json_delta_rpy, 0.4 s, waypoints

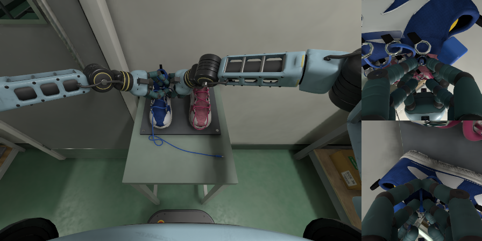R 590 37 939, 46 51 -73, -83 -5 -55, 0, tips 18 -6 130, 19 6 130, -19 9 131, -19 -10 131. L 570 70 966, 43 -71 -56, 80 0 61, 12, tips 19 14 131, 19 -14 131, -19 -14 131, -19 14 131. Base. Head 0 55. Camera 142 1 1371, 56 0 -83, 0 -100 0

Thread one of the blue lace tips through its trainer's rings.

{"right": {"position": {"x": -0.2, "y": 0.3, "z": -0.3}, "rotation": {"roll": -0.8, "pitch": -0.1, "yaw": -0.2}, "thumb": {"thumb_x": 0.0, "thumb_y": 4.9, "thumb_z": -1.9}, "index": {"index_x": 0.0, "index_y": -7.5, "index_z": -3.3}, "middle": {"middle_x": 0.0, "middle_y": -10.4, "middle_z": -4.1}, "ring": {"ring_x": 0.0, "ring_y": 10.7, "ring_z": -4.3}}, "left": {"position": {"x": -0.8, "y": -0.5, "z": -0.8}, "rotation": {"roll": 0.1, "pitch": 0.0, "yaw": 0.0}, "grip": 0.00, "thumb": {"thumb_x": 0.0, "thumb_y": -9.3, "thumb_z": 0.1}, "index": {"index_x": 0.0, "index_y": 8.4, "index_z": 0.0}, "middle": {"middle_x": 0.0, "middle_y": 8.4, "middle_z": 0.0}, "ring": {"ring_x": 0.0, "ring_y": -10.2, "ring_z": 0.1}}, "base": {"forward": 0.2, "left": -0.1, "turn_left": 0.0}}
